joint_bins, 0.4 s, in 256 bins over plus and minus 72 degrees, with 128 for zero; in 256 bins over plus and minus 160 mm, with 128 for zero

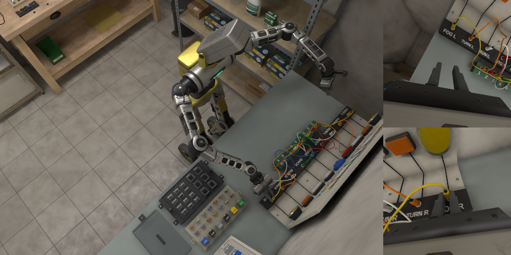R joints 82 31 -106 61 -142 30 71, 720 -239 908, 82 0 -57, -1 -100 -1, 12. L joints 103 59 -104 75 -96 68 33, 577 437 1014, 40 11 -91, 27 -96 0, 28. Torso joints 419. Base. Camera 726 -736 2469, -34 29 -89, 71 70 -5

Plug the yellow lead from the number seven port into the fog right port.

128 128 128 129 127 129 128 0 128 126 128 125 129 128 127 64 128 128 128 128
